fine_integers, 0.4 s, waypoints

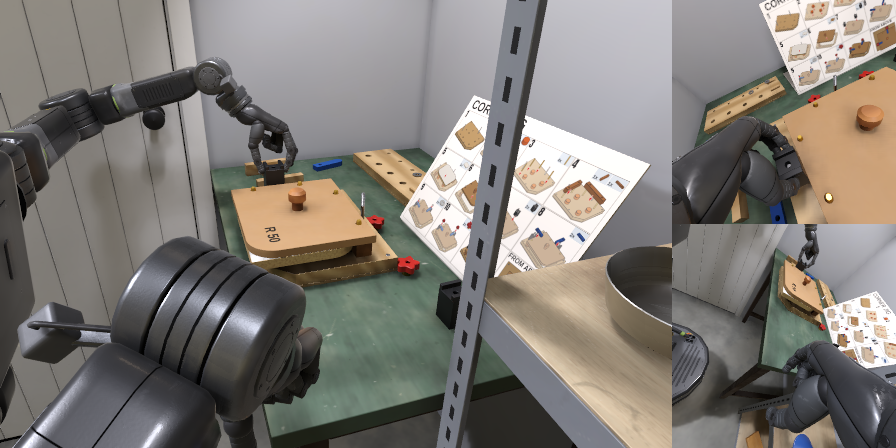R 361 -247 144, 0 0 -100, 34 94 0, 35, tips 15 12 124, 15 81 125, 6 43 75, -10 40 67, -21 39 59. L 498 424 117, 0 -28 -96, -100 -2 1, 34, tips 15 -20 124, 23 -69 126, 6 -69 125, -10 -43 56, -20 -38 54. Base. Camera 342 -542 492, 26 84 -47, 96 -29 1
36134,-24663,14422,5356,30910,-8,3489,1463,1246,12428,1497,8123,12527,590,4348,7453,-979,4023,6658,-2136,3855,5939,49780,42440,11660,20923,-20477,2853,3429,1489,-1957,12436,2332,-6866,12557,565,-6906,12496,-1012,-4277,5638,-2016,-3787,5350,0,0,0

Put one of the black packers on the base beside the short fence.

36136,-24661,14424,5356,30914,14,3466,1477,1242,12425,1501,8124,12525,588,4349,7463,-984,4064,6639,-2080,3786,5945,49786,42544,10696,20927,-20480,2858,1959,1793,-4624,11678,2170,-5383,12156,537,-5753,12102,-1057,-4237,5560,-1928,-3780,5377,0,-5,-4
